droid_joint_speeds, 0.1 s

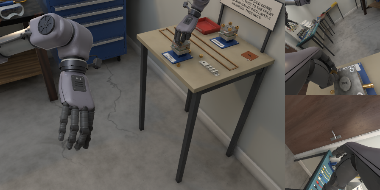R joints -17 26 135 159 94 -157, 339 -368 291, -13 -48 -87, 90 -42 10, 96, tips 15 -12 123, 26 105 124, 5 106 125, -16 106 122, -40 102 103. L joints -6 40 75 76 -89 -118, 264 468 101, 0 0 -100, 22 97 0, 8, tips 17 -36 124, 21 -59 125, 5 -59 124, -12 -42 56, -28 -40 51. Torso joints 734. Base. Camera 700 -662 797, -37 65 -66, 86 52 3

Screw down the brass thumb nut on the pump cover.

[0.00, 0.00, 0.00, 0.00, 0.00, 0.00, 0.00, 0.000, 0.000, 0.000, 0.000, 0.000, 0.000, 0.000, 0.000, 0.000, 0.000, 0.000, 0.000, 0.000, 0.000, 0.000, 0.04, -0.01, -0.04, -0.04, -0.09, -0.16, 0.99, 0.000, 0.000, 0.000, 0.000, 0.000, 0.000, 0.000, 0.000, 0.000, 0.000, 0.000, 0.000, 0.000, 0.000, 0.000, 0.000, 0.000, 0.000, 0.00]
